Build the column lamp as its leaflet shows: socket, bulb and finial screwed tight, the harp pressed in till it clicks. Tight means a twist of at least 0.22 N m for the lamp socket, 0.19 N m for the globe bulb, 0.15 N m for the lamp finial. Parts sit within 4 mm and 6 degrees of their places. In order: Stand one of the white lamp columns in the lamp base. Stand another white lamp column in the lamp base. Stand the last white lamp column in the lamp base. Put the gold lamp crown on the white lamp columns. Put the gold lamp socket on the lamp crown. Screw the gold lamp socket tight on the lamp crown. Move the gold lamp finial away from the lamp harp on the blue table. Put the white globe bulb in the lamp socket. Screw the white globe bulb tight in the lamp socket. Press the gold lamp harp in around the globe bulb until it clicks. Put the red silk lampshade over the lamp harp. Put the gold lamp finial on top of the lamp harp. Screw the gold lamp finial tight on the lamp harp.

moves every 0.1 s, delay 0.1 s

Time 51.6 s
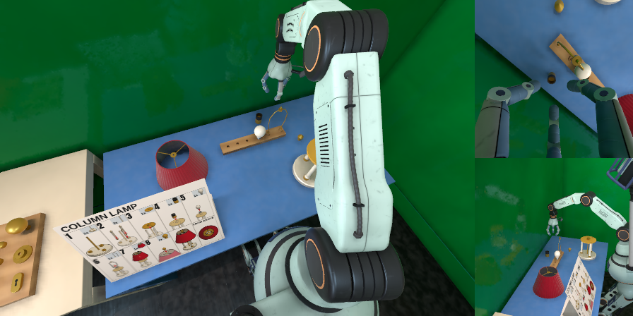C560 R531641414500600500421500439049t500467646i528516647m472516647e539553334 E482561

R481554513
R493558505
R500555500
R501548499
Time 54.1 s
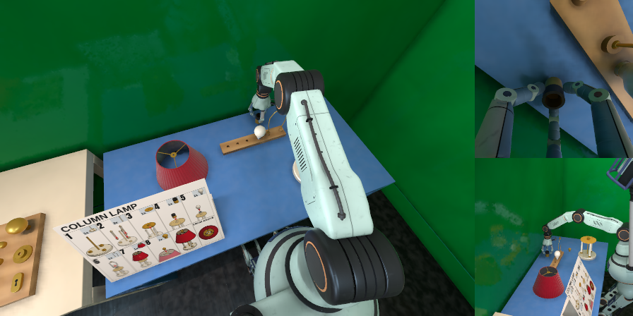C560 R524687419499600500422499437031t500476647i520512647m479512647e535582344 E482561

Rt500506497i492495495m510494495
Rt500508496i489493494m512492493
Ri490495495m511493494
Rm510493495
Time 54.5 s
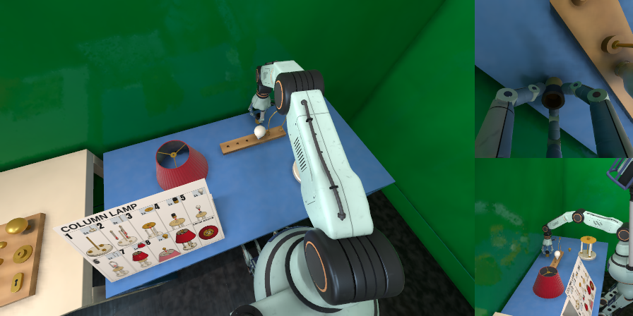C560 R524687419499600500422499437029t500477646i519510646m481511646e535582344 E482561

hold
hold
R500484500m511493495
R500467500
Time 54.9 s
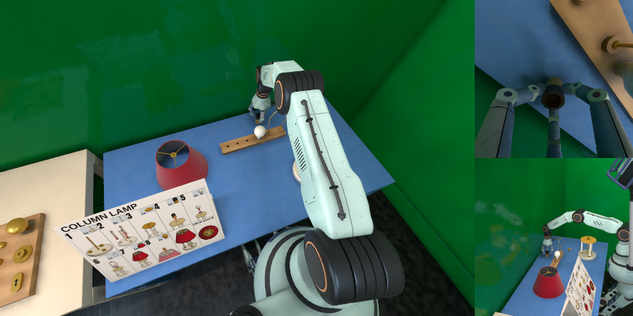C560 R524685418499600500422499437029t500477646i519511646m481511646e535580343 E482561

R500452500t500510496i489494495m512492494
R500443500i488494495m513491494
R500436500t500512495i487493494m514490493
R503436497i486493494
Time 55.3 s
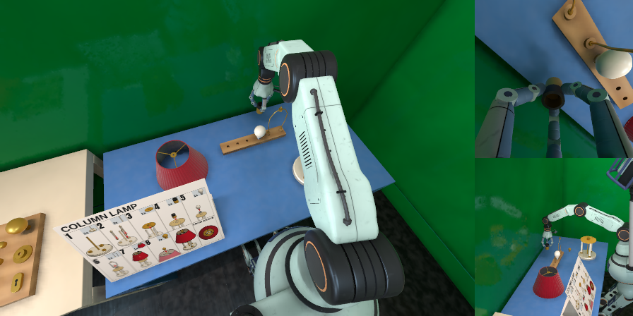C560 R524661418499600501422500437029t500477646i519510646m481511646e536565339 E482561

R510438487499499500500
R519444475i487493494
R527454465499498500500
R533465458499497500500
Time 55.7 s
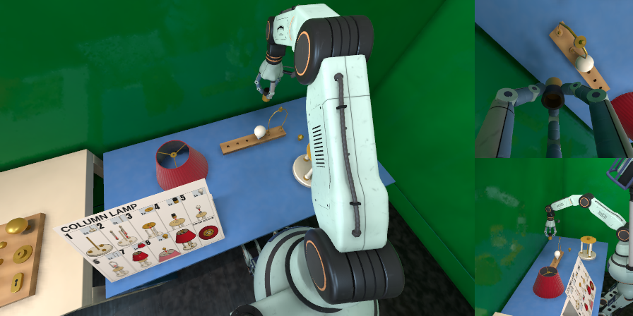C560 R531637409499600501423499436028t500477646i518511646m480511646e540543328 E482561

R537479452499497499500
R539492448499497499500
R540499446499496500500
R540500447499496500500
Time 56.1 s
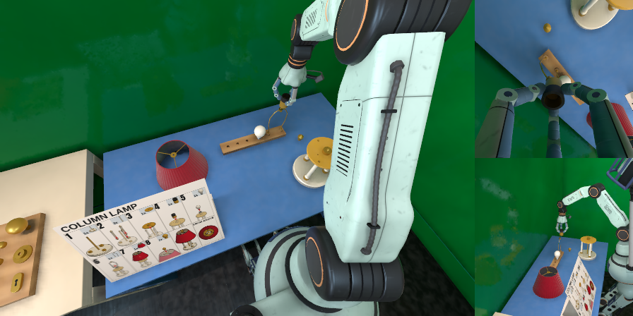C560 R548632388499600501426500432028t500477646i518511646m480511646e547525313 E482561

R541500447499496499500
R541499447499496499500
R540499447499496500500
R540500446499497500500
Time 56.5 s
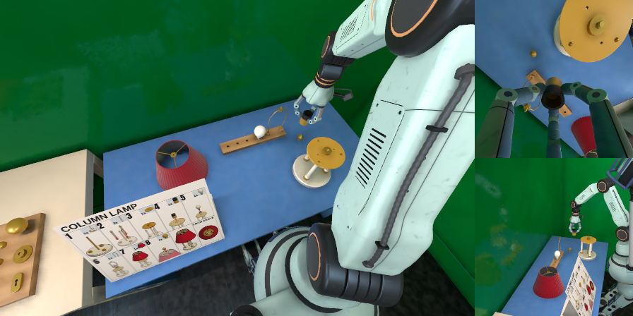C560 R566632365499600501431500428028t500477646i518511646m480511646e552515299 E482561

R537500451499497499500
R532501458
R524506469499498499500
R516510480
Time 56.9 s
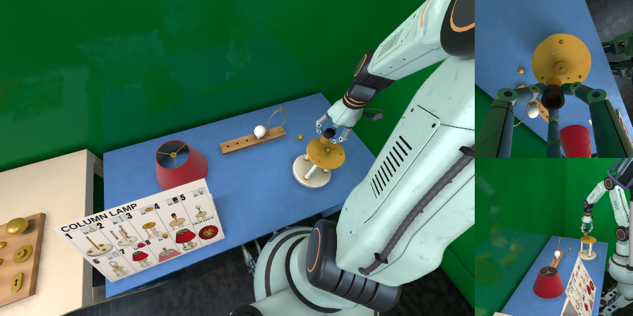C560 R580633347499600501433500426028t500477646i518511646m480511646e555511290 E482561

R508507490
hold
R500500500
hold
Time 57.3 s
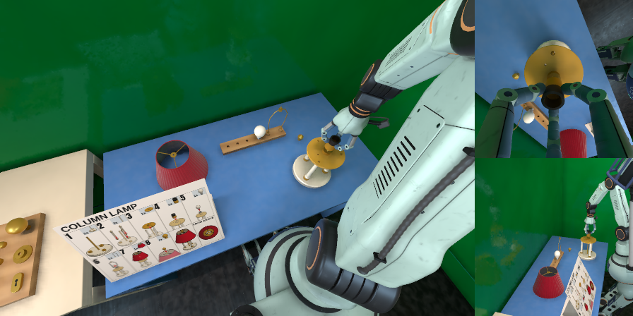C560 R582635345500600500433500425028t500477646i518511646m480511646e556511290 E482561

hold
hold
R501501500
R502503499501500500500
R502505499502500500500
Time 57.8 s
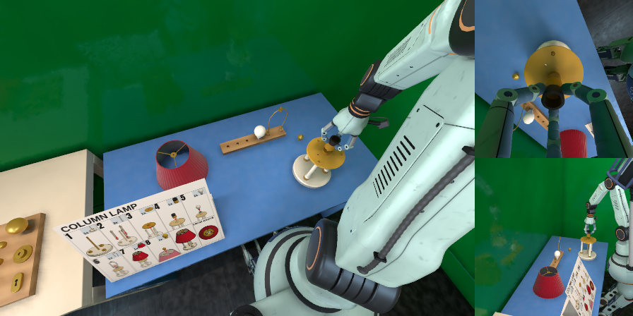C560 R582636345500600500433500425028t500477646i518511646m480511646e556511290 E482561

R501505499
R500505500
R499506500
R499505500t500513494i488493494m514489493
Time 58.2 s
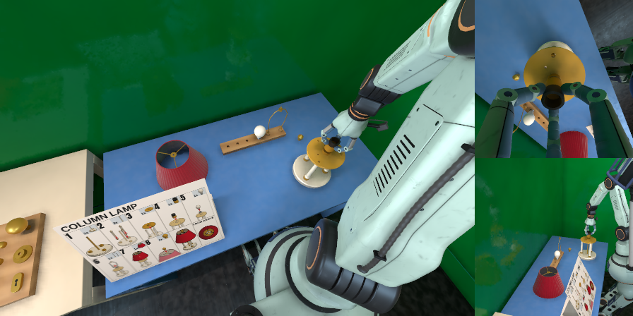C560 R582638344500600502433501425028t500477646i518511646m480511646e557512291 E482561

R500503500
hold
hold
R500499500
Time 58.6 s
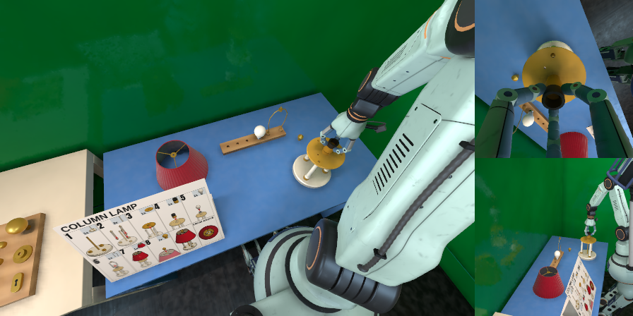C560 R582639344500600502433501425029t500477646i518511646m480511646e557512292 E482561

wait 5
R500500500
R500500500500502500500
R500501500500508500500
R500502500500526500500
R500502500500543500500
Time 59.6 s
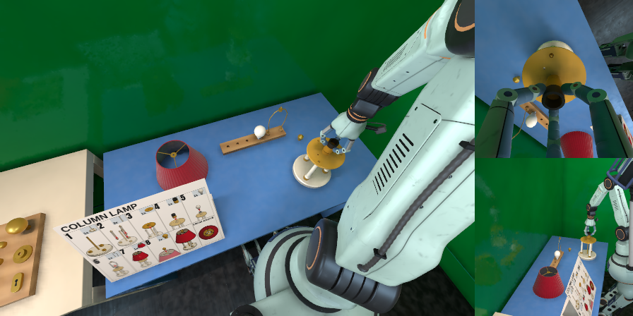C560 R582639344500600502421501439028t500477646i518511646m480511646e557512292 E482561

R500501500500550501500
R500501500500552501500
R500501500500551501500
R500501500500553501500
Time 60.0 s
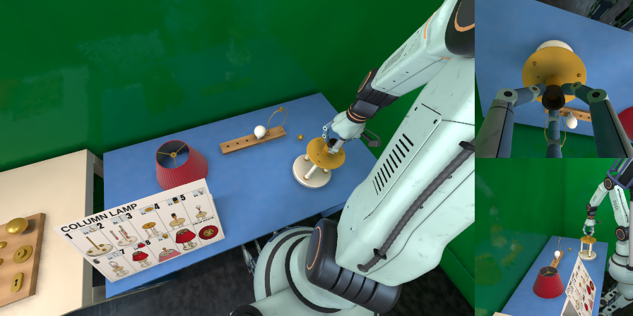C560 R582639344500600502400500509028t500477645i518511646m480511646e557512292 E482561

R501501500500553501500
R501501500500551501500
R500500500500552501500
R500500500500552501500
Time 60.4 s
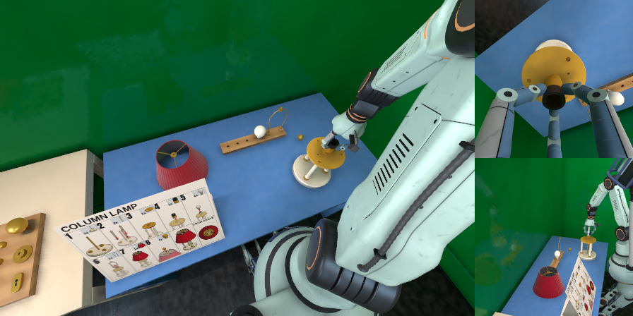C560 R582639344500600502436498577028t500478645i519511646m481512646e557512292 E482561

R501501500500551501500t499512495i488493495m514487492
R501501500500551501500
R501501500500552501500
R501501500500551501500
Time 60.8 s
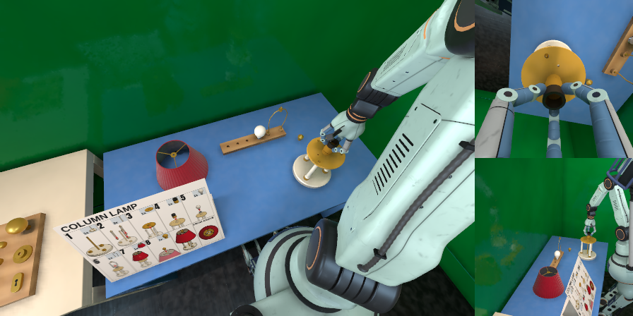C560 R582639344500600502507498600028t500478645i519511646m481512646e557512292 E482561

R500501500500552501500
R500501500500552501500
R501501499500552501500
R500501499500552501500
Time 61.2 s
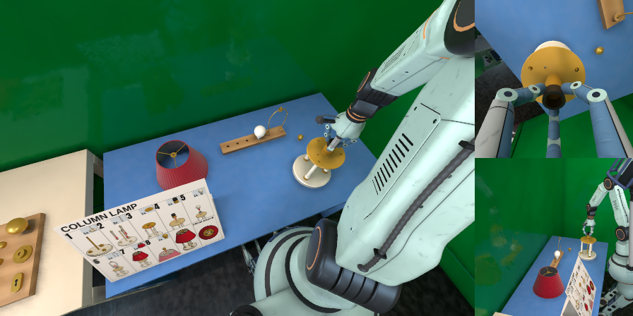C560 R582639345500600502576499565028t500477645i519510646m481511646e557512292 E482561

R500501500500551501500
R500501500500551501500
R500500499500551501500
R500501499500552501500
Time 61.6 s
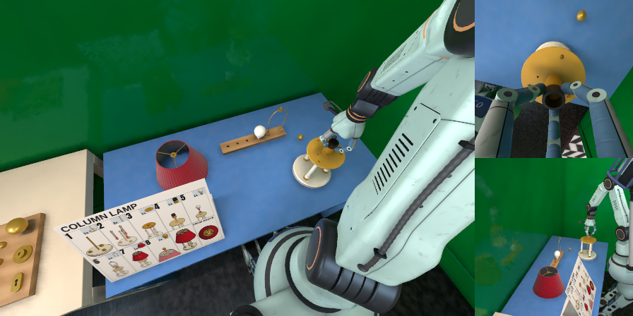C560 R582639345500600501600500494028t500477646i519510646m481511646e557512292 E482561

R500501500500552501500
R500501500500552500500i487495494
R500501500500551500500
R500501500500552501500
